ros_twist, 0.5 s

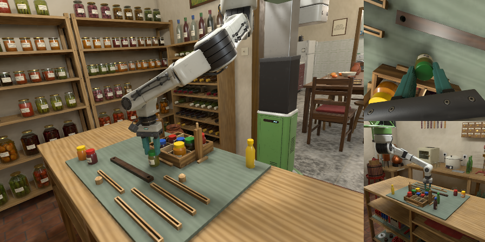R 730 -158 78, 0 0 -100, 49 -87 0, 36. Base. Camera 1138 503 430, -63 -72 -29, -73 68 -9

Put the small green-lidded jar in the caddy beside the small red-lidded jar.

twist: {linear: {x: -0.088, y: -0.021, z: 0.153}, angular: {x: 0.00, y: 0.00, z: 0.32}}
gripper: {position: 0.000}
cmd_vel: {linear: {x: 0.000, y: 0.000}, angular: {z: 0.000}}
